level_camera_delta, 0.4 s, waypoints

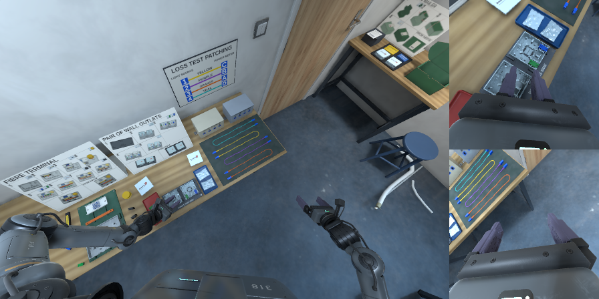R 401 775 44, -8 77 64, 99 14 -5, 94. L -279 921 49, 41 73 54, 80 0 -60, 32. Base. Camera 995, 0 93 36, 100 0 0

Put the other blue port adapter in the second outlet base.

R500500500 L426498464501430500500 B500500500
